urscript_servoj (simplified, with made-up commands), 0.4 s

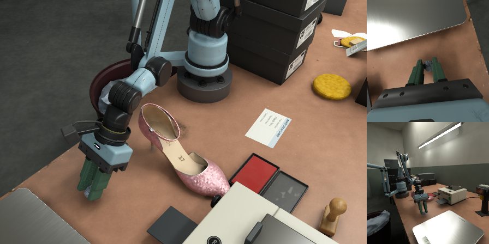R joints 36 31 149 -9 60 -164, 359 -296 28, 33 -40 -86, -76 -64 1, 24. Camera 825 -180 654, -72 11 -69, 12 99 4
servoj([0.6295, 0.5352, 2.5925, -0.1493, 1.0507, -2.8624])
rq_move(189)

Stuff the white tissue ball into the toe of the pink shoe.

servoj([0.4153, 0.2451, 2.3148, -0.2943, 1.2579, -2.6859])
rq_move(203)
